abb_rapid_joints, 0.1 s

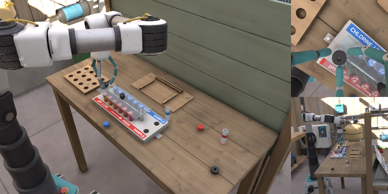R joints 85 55 -100 113 -99 78 -19, 415 -187 89, 0 0 -100, -20 -98 0, 36, tips 0 -24 199, 21 12 199, -21 13 199. Torso joints 449. Base. Camera -363 -825 814, 68 37 -64, 45 -89 -4
MoveAbsJ [85.4,54.8,-100.5,113.4,-98.8,78.2,-18.7], vmax, fine, tool0;
g_MoveTo 35.9;
Set_thumb [0.0,-24.3,199.3];
Set_index [21.1,12.0,199.3];
Set_middle [-21.0,12.6,199.0];
Set_torso [449.0];
Set_base [0.0,0.0,0.0];

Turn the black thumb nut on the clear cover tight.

MoveAbsJ [87.3,54.6,-102.9,113.4,-98.2,76.9,-56.5], vmax, fine, tool0;
g_MoveTo 35.8;
Set_thumb [0.0,-24.6,199.3];
Set_index [20.6,12.0,199.5];
Set_middle [-20.4,13.3,198.9];
Set_base [0.0,-0.1,0.0];
